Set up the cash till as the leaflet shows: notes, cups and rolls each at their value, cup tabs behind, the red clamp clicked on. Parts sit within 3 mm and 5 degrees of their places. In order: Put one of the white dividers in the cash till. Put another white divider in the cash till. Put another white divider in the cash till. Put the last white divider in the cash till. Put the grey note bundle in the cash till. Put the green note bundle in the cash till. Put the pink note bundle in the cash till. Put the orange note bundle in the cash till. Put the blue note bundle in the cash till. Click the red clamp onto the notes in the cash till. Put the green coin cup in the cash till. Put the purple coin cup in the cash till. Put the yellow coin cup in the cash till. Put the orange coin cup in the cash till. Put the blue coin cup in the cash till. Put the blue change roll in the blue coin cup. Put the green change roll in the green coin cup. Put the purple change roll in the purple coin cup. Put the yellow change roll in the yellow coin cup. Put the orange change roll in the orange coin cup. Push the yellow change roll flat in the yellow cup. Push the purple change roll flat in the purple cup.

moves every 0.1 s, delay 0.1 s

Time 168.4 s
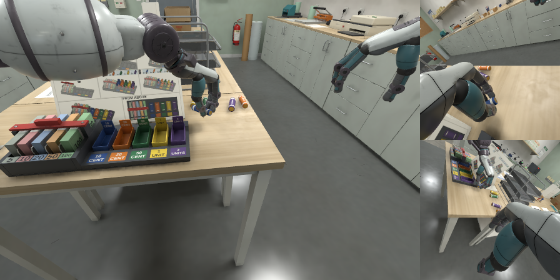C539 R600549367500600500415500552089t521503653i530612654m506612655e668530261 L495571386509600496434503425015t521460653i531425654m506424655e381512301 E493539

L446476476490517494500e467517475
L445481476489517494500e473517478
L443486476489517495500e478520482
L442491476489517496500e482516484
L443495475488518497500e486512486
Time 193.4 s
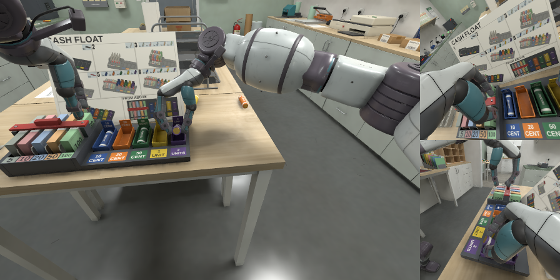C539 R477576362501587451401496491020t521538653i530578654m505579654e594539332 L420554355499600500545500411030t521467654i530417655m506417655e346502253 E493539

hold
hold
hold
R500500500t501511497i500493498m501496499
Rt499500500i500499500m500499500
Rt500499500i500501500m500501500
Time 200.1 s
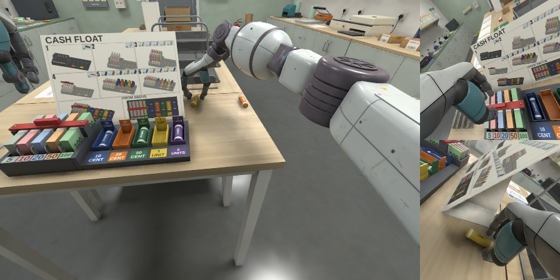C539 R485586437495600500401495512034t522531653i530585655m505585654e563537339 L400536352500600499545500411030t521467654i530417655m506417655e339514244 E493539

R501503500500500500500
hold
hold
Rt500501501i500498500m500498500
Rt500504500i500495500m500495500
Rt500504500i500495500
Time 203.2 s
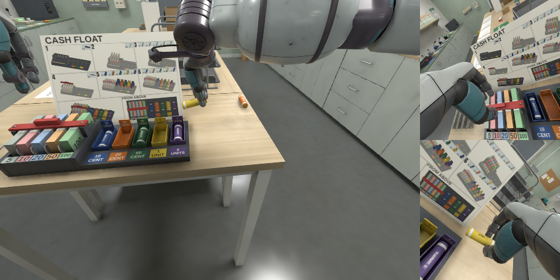C539 R492564387518598506488496599018t522538653i530576654m506576654e600508326 L400536353500600499545500411030t521467654i530417655m506417655e339514245 E493539

R470486465498541491500e418464509
R469488468497541491500e412455499
R468492471496541492500e414463494
R468495475495541493500e419473490
R470502479494541494500e421476485
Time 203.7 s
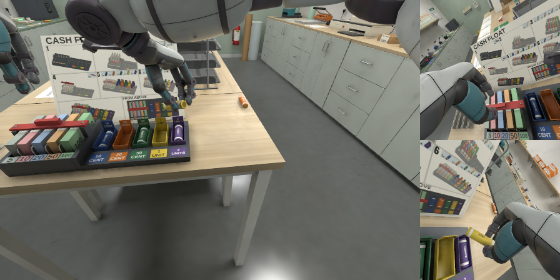C539 R478559369527595485559496580018t522538653i530576654m506576654e561490329 L400536353500600499545500411030t521467654i530417655m506417655e340514245 E493539

R472507483494540495500e425478480
R475513487494538497500e435488482
R479518491495535498500e447500487
R485518495496526499500e464506493
R491515497497517500500e479508498
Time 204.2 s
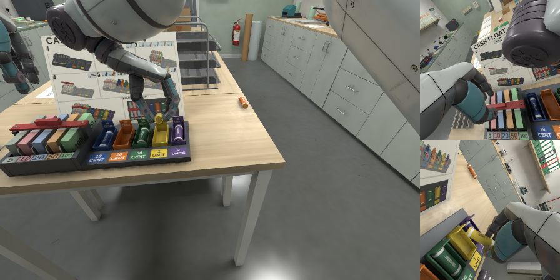C539 R465566361515591461597495524018t522538653i530576654m506576654e526482321 L400536353500600499545500411030t521467654i530417655m506417655e340514245 E493539

R495508499498509500500e491506499
R498502499t503522493
hold
hold
hold
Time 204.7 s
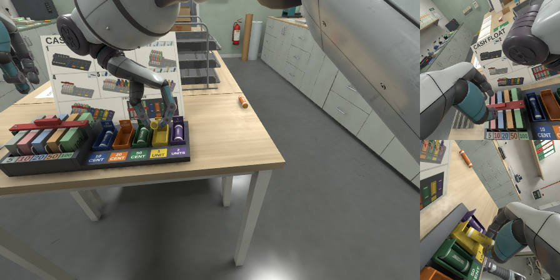C539 R463569360510590457599495513018t522538653i530576654m506576654e520485320 L400536353500600499545500411030t521467654i530417655m506417655e339514244 E493539

hold
R500500500
R501500500
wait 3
R500504499501500501500
R501509499e507506505
R502514500501499501500e510513510
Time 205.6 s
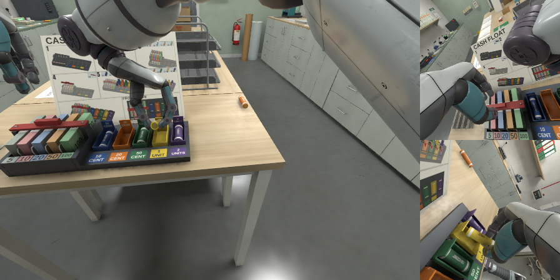C539 R463570360510590458599496514018t522538653i530576654m506576654e521485321 L400536353500600499545500411030t521467654i530417655m506417655e339514244 E493539

R502518500e511519513
R501516500501500500500e509518511
R500511500e505513507
hold
hold
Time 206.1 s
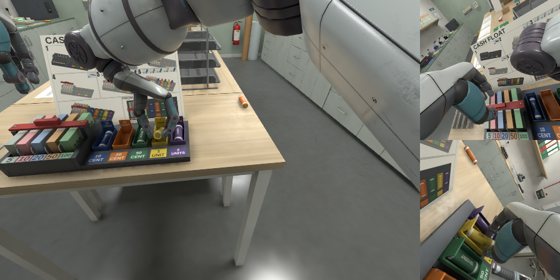C539 R464578360510591459599496514018t522538653i530576654m506576654e525493325 L400536353500600499545500411030t521467654i530417655m506417655e339514244 E493539

hold
R500500500
R500501500t502517495i499489496m500494498
Rt501506499i500496499m500498499
Rt500499500i500501500m500501500
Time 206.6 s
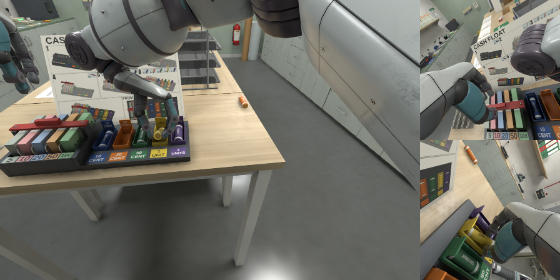C539 R464578360509591459599496514018t522538653i530576654m506576654e525493326 L400536353500600499545500411030t521467654i530417655m506417655e339514244 E493539

R500500500
Ri500501500m500501500
Rt500500499i500501500m500501500
Rt500498500i500504500m500503500
hold
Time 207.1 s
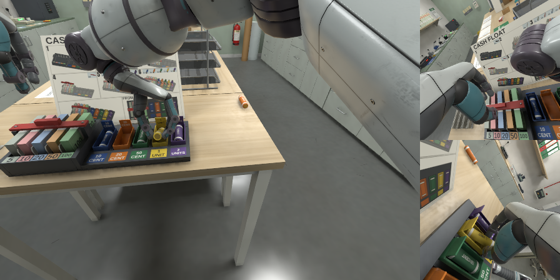C539 R464578360510591459599496514022t522535653i530578654m506578654e525493326 L400536353500600499545500411030t521467654i530417655m506417655e339514244 E493539

Ri500503500m500504500
hold
R500500499501500500500i500501500
R500498492506500499500e509496500
R501496484511500499500t499500500e514491500
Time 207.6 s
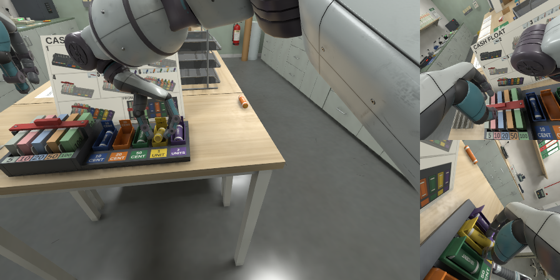C539 R464578360509591460599496514028t522534653i530582654m506582654e525493326 L400536353500600499545500411030t521467654i530417655m506417655e339514244 E493539

R502495479514499499500e516490500
R504495478514499499500
R509496486514500499500
R513497494514500498500
R513499499514499498500
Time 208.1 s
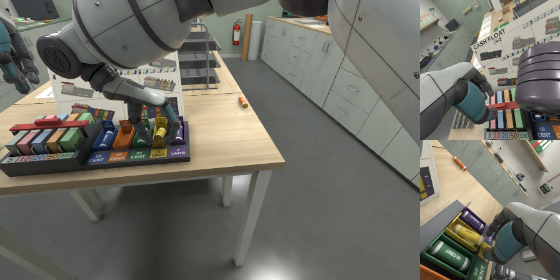C539 R466576352511598483599491514028t521533653i530582654m506582654e533486325 L400536353500600499545500411030t521467654i530417655m506417655e339514245 E493539

R509501501513499498500
R504501504508500499500
R500503507
R499503508
R499503507
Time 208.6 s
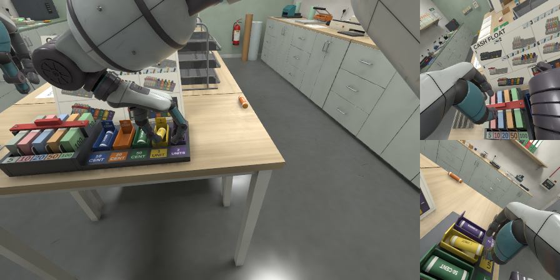C539 R470577354513599501598487512028t521533653i530582654m506582654e534481323 L400536353500600499545500411030t521467654i530417655m506417655e339514245 E493539

Rt501500500
hold
hold
R501495502500498500500t500498500i500503500m500503500
R504491504500495500500
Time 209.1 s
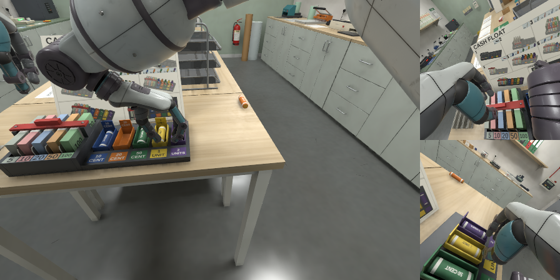C539 R470577355514599501598486512028t521533653i530582654m506582654e534482323 L400536353500600499545500411030t521467654i530417655m506417655e339514244 E493539

R510487509500488500500t500498500e515486495
R516485515500480501500e525482494
R522486521500471501500e543489499
R527492525500465501500e562504507
R530497529500462501500e575520512
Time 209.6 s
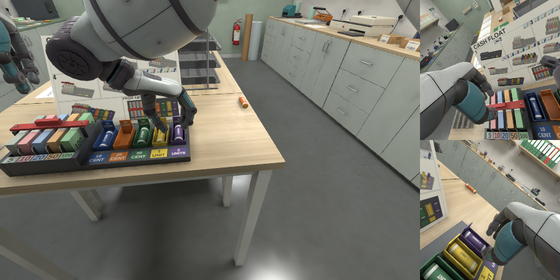C539 R476571362512599504590487541034t521531653i530585654m506585654e546476322 L400536353500600499545500411030t521467654i530417655m506417655e340514245 E493539

R531500530500461502500e577517505
R531503530499461502500e575511496
R530502529500461502500e574509489
R530503529500461502500e575515486
R530504529499461502500e574522484
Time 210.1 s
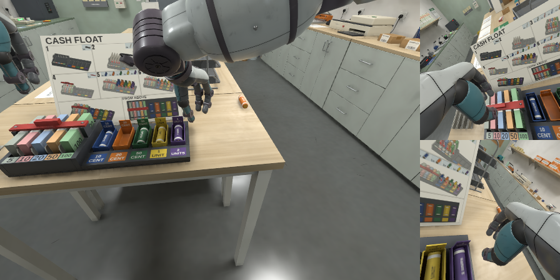C539 R491571378505599509542490590034t521531653i530585654m506585654e584483322 L400536353500600499545500411030t521467654i530417655m506417655e339514244 E493539

R531505530499461501500e574537485
R531504531499461502500e569543484
R529504529499464502500
R526503525499468502500
R522503522499471501500
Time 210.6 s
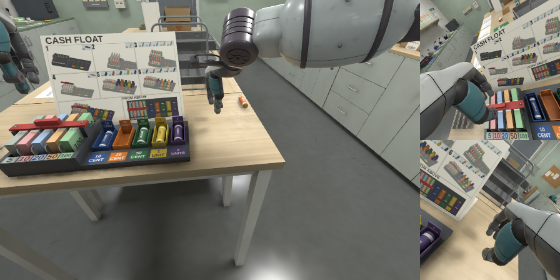C539 R506572393499600507473493596034t521531653i530585654m506585654e617499314 L400536353500600499545500411030t521467654i530417655m506417655e339514244 E493539

R520503521500473501500e519518493
R519503521500475502500
R518502521499476502500e511533502
R519503520499475501500e506545508
R519504520499474500500e500551511
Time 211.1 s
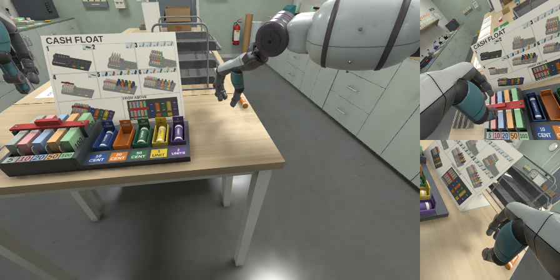C539 R517573404495600505430493571034t521531653i530585654m506585654e627511312 L400536353500600499545500411030t521467654i530417655m506417655e339514245 E493539

R520504521499473500500e492551514
R521504524499471500500e481550518
R523506525499468499500e467541525
R524513524498467498500e459529525
R521514524498469498500e452513526
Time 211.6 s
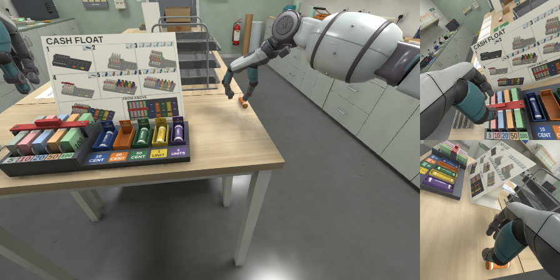C539 R528575416494600502404494526034t521531653i530585654m506585654e620537321 L400536353499600499545500411030t521467654i530417655m506417655e339514245 E493539

R515513518499476499500e458502522
R509512511499484499500
R505506505500492498500
hold
R500500500
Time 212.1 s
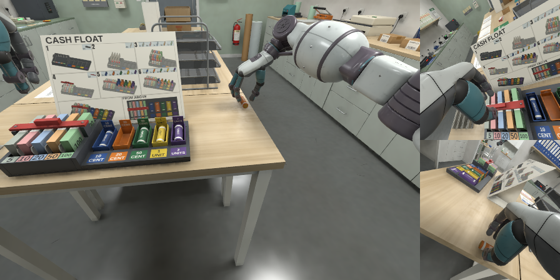C539 R536581424494600499401494488034t521531653i530585654m506585654e603540329 L400536353500600499545500411030t521467654i530417655m506417655e339514244 E493539

hold
R500501500
R499506500
R499512500499501500500
R500515500
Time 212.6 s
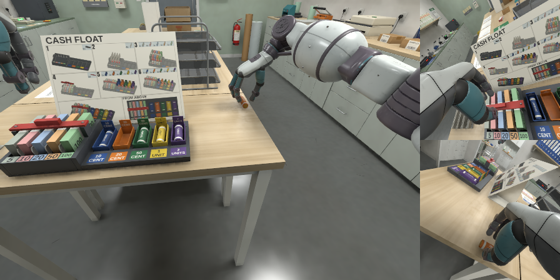C539 R536582424496600499401496488034t521531653i530585654m506585654e602540330 L400536353500600499545500411030t521467654i530417655m506417655e339514244 E493539

R500514501
R500509500
hold
hold
hold
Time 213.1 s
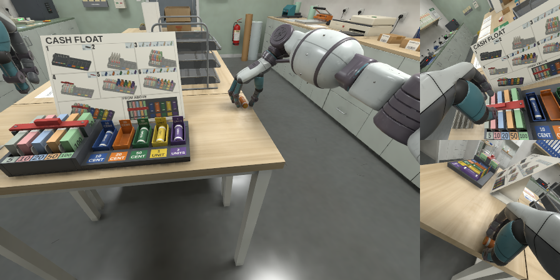C539 R536587424496600498401496489034t521531653i530585654m506585654e602543329 L400536353500600499545500411030t521467654i530417655m506417655e339514245 E493539

Rt501503500m500499500
Rt501506500i500496500m500495500
hold
Rt501506500i500496500m500495500
Rt501507499i500496500m500495500
Rt501507499i500496500m500495500
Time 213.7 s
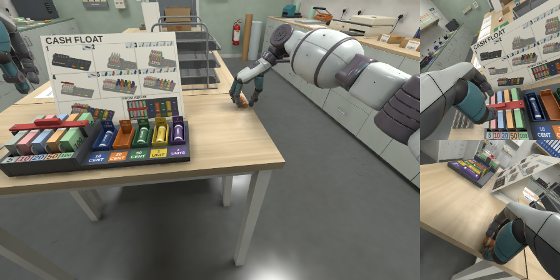C539 R536587424496600499401496489028t521532654i530581654m506580654e602543329 L400536353500600499545500411030t521467654i530417655m506417655e339514245 E493539

Rt501508499i500496500m500501500
Ri500496500m500502500
Rt501509499i500496500
Rt501509499i500501500
Rt501510499
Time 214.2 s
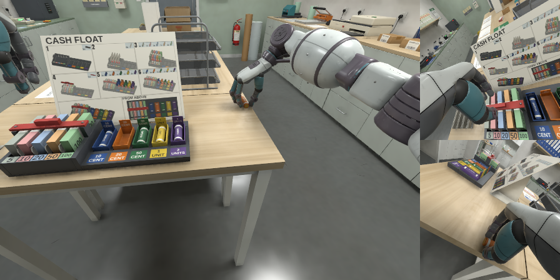C539 R536587424496600499401496489024t521533654i530575655m506579655e602543329 L400536353500600499545500411030t521467654i530417655m506417655e339514245 E493539

Rt501511499
Rt501511499
Rt501512497i500496499m500498499
hold
hold
Rm500499500
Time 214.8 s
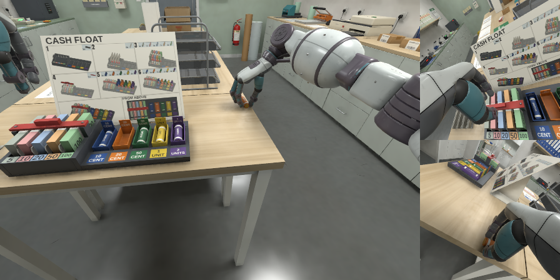C539 R536587424496600499401496489021t521535655i530575654m506578654e602543329 L400536353500600499545500411030t521467654i530417655m506417655e339514245 E493539

R496498500
R494494498499499501500
R486487493498499500500
R480480487497500500500i499495499m500498499
R469476480496500500500t501509498m500497499e498489501
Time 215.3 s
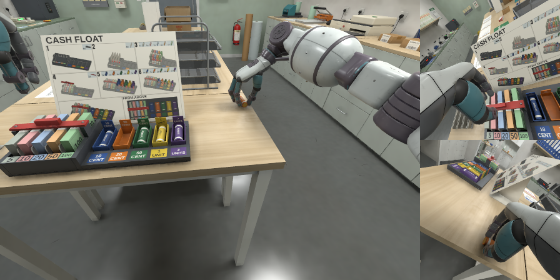C539 R534584423496600497401496488019t521538654i530577654m506578654e602542329 L400536353500600499545500411030t521467654i530417655m506417655e339514244 E493539

R460477474494500500500t501510498i500492498e496490501
R453479470493500499500e492491503
R451482468493500499500t501511497i500490497m500498500e491492504
R450481468493500500500t502511497i499489497e488492505
R451481468493500500500t502512497e485495505
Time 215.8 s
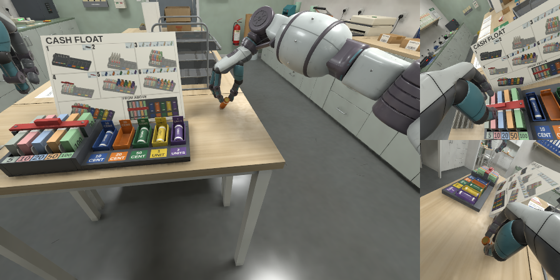C539 R512573408498599487401497489014t520541653i530577655m506575654e599537331 L400536353500600499545500411030t521467654i530417655m506417655e339514244 E493539

R451480468493500500500t503512496i499489496m500498499e482495506
R450481468492500500500t503514496i500488496e480494506
R450484468492500500500e479495506
R449486467493500500500t504515496i500486496m500498500e478495506
R449489467493500500500e476496506
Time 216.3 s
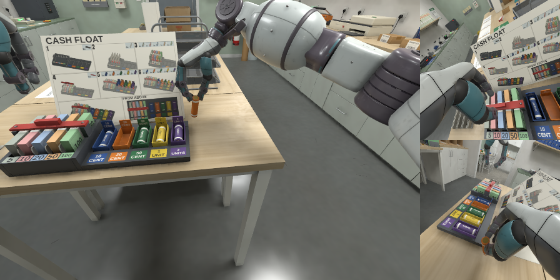C539 R486563390499597474401496489011t519543653i530576655m506573653e589534334 L400536353500600499545500411030t521467654i530417655m506417655e339514244 E493539

R449491467492500500500t504516495i499485494m500498499e473498506
R449493467492500500500t505518495i498483494m500498499e471499506
R449494466493500500500e470499506
R450499467493500499500t502513495i500494498e470502504
R452505468493501499500t502513495i500493498m500498500e470505504
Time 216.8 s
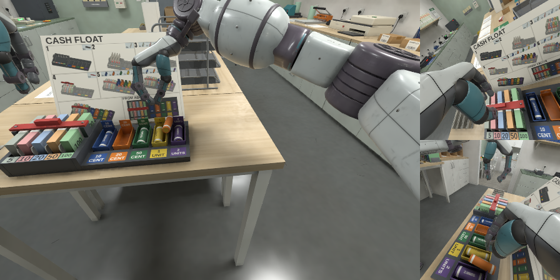C539 R458558372501592461401496490000t521553651i529566652m506570652e574532337 L400536353500600499545500411030t521467654i530417655m506417655e339514244 E493539

R458513473494501500500t500494503i501505503m500502503e475510503
R466520478495500500500t500496503i500502502m500500502e479513502
R478521486t500498502i500499501m500498501e487513501
R488516492498500501500i500496500m500496500e495510500
R497508497i500495500m500496500e500506500
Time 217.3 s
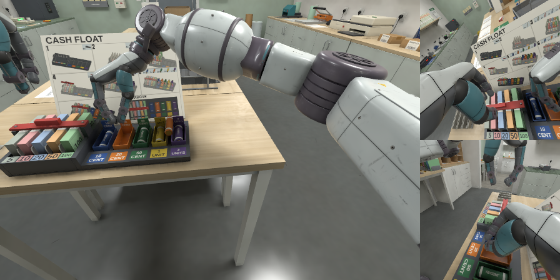C539 R438565358502588452401497490000t521550653i530569654m506569654e561536339 L400536353500600499545500411030t521467654i530417655m506417655e340514244 E493539

Rt501502499i500498499m501500500
Rt502512496i500493497m500497499
R502499502t502516495i499491496m500496498
R508498506501500500500t501507498i500495498m500499499
R518496512503500500500t501501500i500499500m500502501
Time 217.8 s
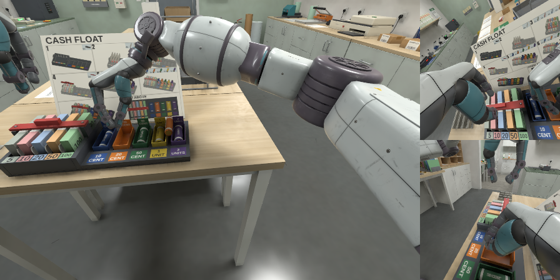C539 R437567357502587451401496490000t521554652i530566654m506565653e561537339 L400536353500600499545500411030t521467654i530417655m506417655e339514244 E493539

R530494519504500500500t501500500m500502501
R539492525505500500500e524492498
R546491530507500500500e530489496
R549490532507499500500e528490496
R551490533507499500500e528492495
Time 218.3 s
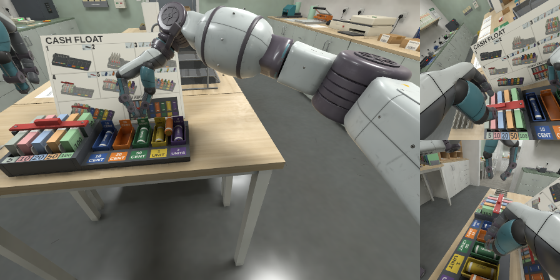C539 R454564369501591459401497490000t521552653i530567655m506567654e572535338 L400536353500600499545500411030t521467654i530417655m506417655e339514244 E493539

R550491533507500500500e526492495
R550490533507500500500e523492495
R550490533507499500500e521492494
R550490533508499500500e520492494
R550491532508500499500e518492495
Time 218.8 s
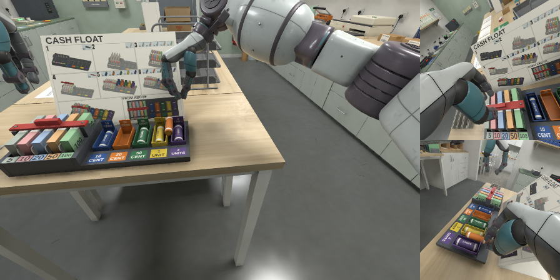C539 R481559387500596472401497489000t521552653i530567655m506567654e586531335 L400536353500600499545500411030t521467654i530417655m506417655e339514244 E493539

R550491533507500499500e515491495
R550490533507500500500e513492495
R550490533508500500500e511494496
R550491532508500499500e508493497
R550492532507499499500e504491498
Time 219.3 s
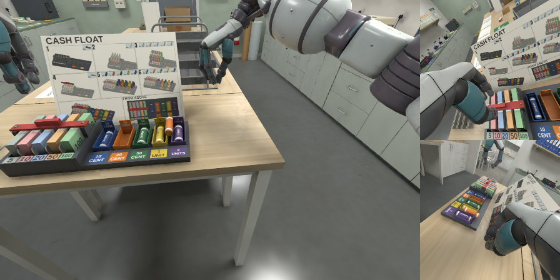C539 R508554406500599485401498489000t521552653i530567655m506567654e594528332 L400536353500600499545500411030t521467654i530417655m506417655e339514244 E493539

R547491531507499500500e502489499
R542492528507500500500
R535493524506500499500
R524495516504500499500
R513498509
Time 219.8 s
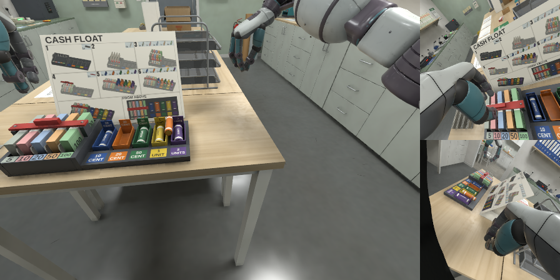C539 R532549422499600497401499488000t521552653i530567655m506567654e596523331 L400536352500600499545500411030t521467654i530417655m506417655e339514244 E493539

R505499504
hold
R499500500
hold
L503501501t500502500i500498500m500498500
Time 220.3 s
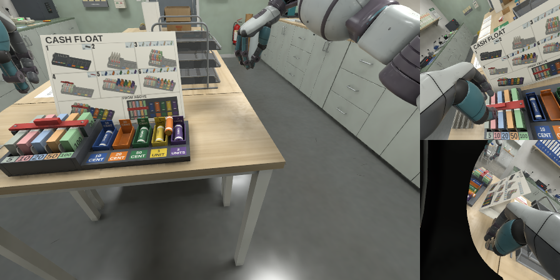C539 R536549424500600499401499488000t521552653i530567655m506567654e595522331 L400536352500600499545500411030t521467654i530417655m506417655e339514244 E493539

L509504503500501500500t500505500i500494500m500494500
L519510506500503500500t500509500i500491500m500491500
L531516509500505500500t500510500i500489500m500490500
L541521513500506500500t501511500i500489500m500490500e510498525
L548524515500507500500t501511500i500489500m500490500e514495530
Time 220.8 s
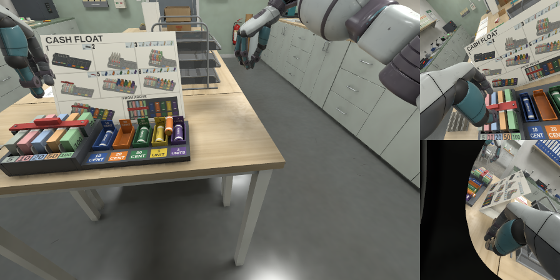C539 R536549424500600499401500488000t521552653i530567655m506567654e595522331 L408540355500600499541500409047t521476654i530408655m506408655e341514250 E493539

L552527516500508500500t500511500i500490500m500489500e517496534
L553527516500507500500t500511500i500490500m500489500e518500536
L552527516500507499500t500511500i500489500m500489500e521501537
L552527516500508499500t500510500i500490500m500491500e523502537
L552526516501508499500m500494500e524503536
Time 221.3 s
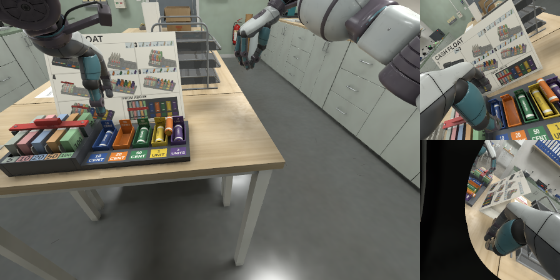C539 R536549424500600499401500488000t521552653i530567655m506567654e595523331 L435554363499600499529499404082t521493654i530391655m506391655e351513268 E493539

L553527515501508500500e526506537
L550527515501507500500e527509536
L545524514501506499500e527508532
L536520512500505499500e521505524
L525513508501504499500
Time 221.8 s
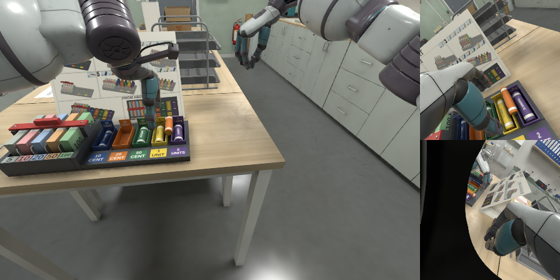C539 R536549424500600499401500488000t521552653i530567655m506567654e595522331 L462568371499600499516499401094t521499654i530385655m506385655e365515288 E493539

L514507504501503499500
L505504501
hold
hold
hold
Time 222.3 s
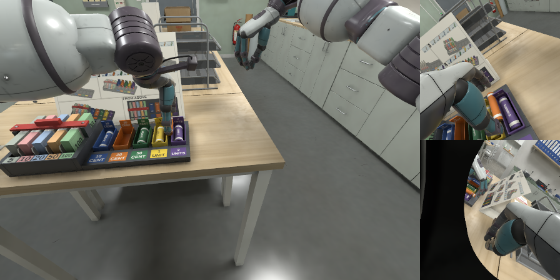C539 R536549424500600499401500488000t521552653i530567655m506567654e595523331 L469573374499600499512500401094t521499654i530385655m506385655e370517293 E493539

L500505500
L500511500500499500500
L500514500
L500512500
L500507500
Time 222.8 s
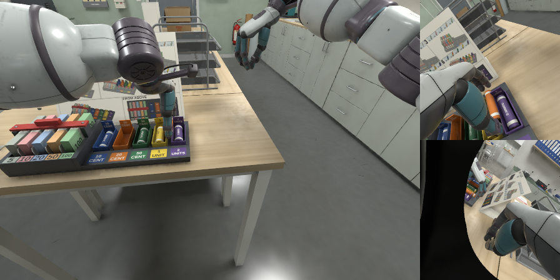C539 R536549424500600499401500488000t521552653i530567655m506567654e595523331 L469577374500600500512500401094t521499654i530385655m506385655e370519293 E493539

hold
hold
Lt500502500m500502500
Lt500498500i500504500m500505500
hold
Lt500498500i500504500m500505500
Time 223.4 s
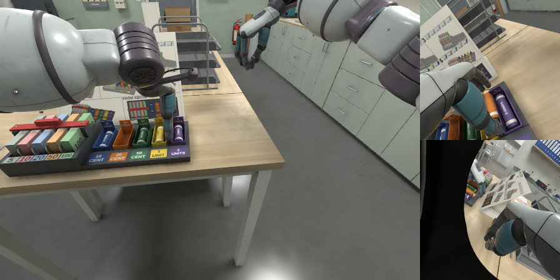C539 R536549424500600499401500488000t521552653i530567655m506567654e595523331 L469578374500600500512500401091t521499654i530387655m506388655e370520293 E493539

Lt500499500i500504500m500505500
Lt500499499i500504500m500505500
Li500504500m500505500
Lt500498500i500504500m500500499
Lt500495500i500504500m500499500
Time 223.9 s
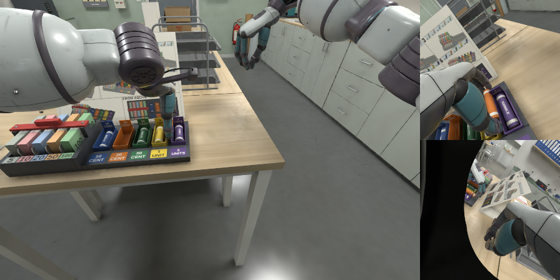C539 R536549424500600499401500488000t521552653i530567655m506567654e595523331 L469578374500600500512500401083t521496653i530393655m506394655e370520293 E493539

Lt500495500i500499500m500499500
Lt500496500
Lt500495500
hold
Lt500498500i500501500m500501500
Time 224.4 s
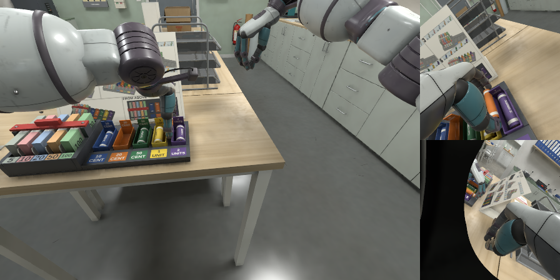C539 R536549424500600499401500488000t521552653i530567655m506567654e595523331 L469578374500600500512500401078t521491653i530392655m506392655e370520293 E493539

Lt500492500i500506500m500504500
Lt501485499i500510499m500506499
Lt501482499i500511500m500507499
L500497500t501481499i499512500m500508499
L500494500
L500489500
L500485500e501490500
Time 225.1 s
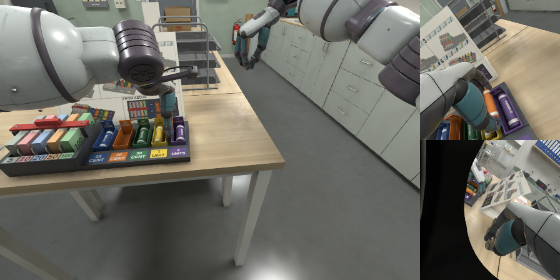C539 R536549424500600499401500488000t521552653i530567655m506567654e595523331 L469577374500600499512500401075t522489653i530394655m506394654e370520293 E493539

L500481500e501488498
L501480500e502489499
L506483500
L512487499
L523492499
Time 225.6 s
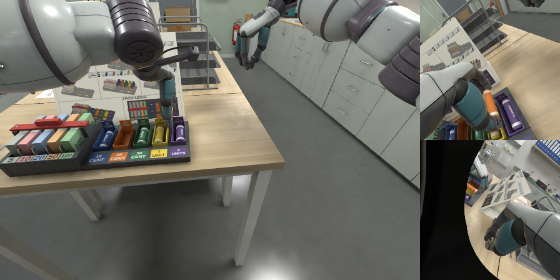C539 R536549424500600499401500488000t521552653i530567655m506567654e595523331 L471568374500600500512500401075t522489653i530394655m506394654e371515293 E493539

L533497498
L541509498e528497522
L543521498e532501524
Re500500500 L540529497e530509523
L533531497e524513519
